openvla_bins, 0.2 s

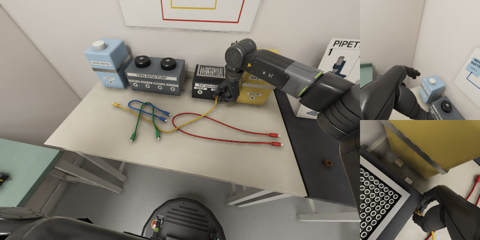R 173 -107 615, -54 37 75, 83 39 40, 7, tips 17 36 124, 23 61 125, 9 55 125, -10 43 56, -22 42 51. L -250 -248 215, 25 -21 95, 93 32 -18, 96, tips 15 12 123, 23 -106 124, 6 -106 125, -10 -39 70, -21 -39 64. Base. Head 12 46. Camera 483, -3 -60 -80

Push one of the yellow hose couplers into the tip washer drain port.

129 126 129 129 128 128 0 128 128 128 128 128 128 128 128 128 128 128 128 128 128 128 128 128 128 128 128 128 255 128 128 128 128 128 128 128 128 128 128 129 126 128 128 127 128 128 128 128 128
